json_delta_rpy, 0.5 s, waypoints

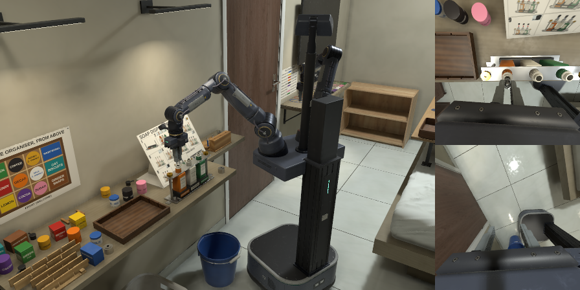R 402 -439 197, 0 0 -100, -100 -4 0, 55. L 116 701 203, 0 0 -100, 25 -97 0, 12. Base. Camera -1305 1410 982, 76 -50 -41, -56 -83 -2

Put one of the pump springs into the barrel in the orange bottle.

{"right": {"position": {"x": 0.0, "y": -0.6, "z": -0.2}, "rotation": {"roll": 0.1, "pitch": 0.0, "yaw": 0.0}}, "left": {"position": {"x": 0.2, "y": 0.3, "z": -6.2}, "grip": 0.00}, "base": {"forward": 0.2, "left": 0.1, "turn_left": 0.0}}
